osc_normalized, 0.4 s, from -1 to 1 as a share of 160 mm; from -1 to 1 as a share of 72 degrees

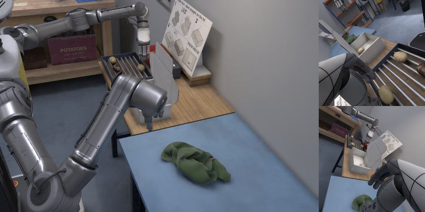R 504 -430 272, 7 12 -99, 51 85 14, 43, tips 14 21 134, 25 81 136, 6 81 135, -11 81 131. L 724 292 110, 1 -1 -100, 22 97 -1, 44, tips 14 -21 134, 25 -80 135, 6 -80 135, -12 -81 131. Base. Camera 211 -1155 924, 32 73 -60, 93 -37 4

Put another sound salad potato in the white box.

[-0.005, 0.004, 0.004, 0.000, 0.000, 0.000, 0.16, 0.000, 0.000, 0.000, 0.000, 0.000, 0.000, 0.000, 0.000, 0.000, 0.000, 0.000, 0.000, -0.039, -0.007, -0.034, 0.003, -0.003, -0.019, 0.16, 0.000, 0.000, 0.000, 0.000, 0.000, 0.000, 0.000, 0.000, 0.000, 0.000, 0.000, 0.000, 0.000, 0.000, 0.000]
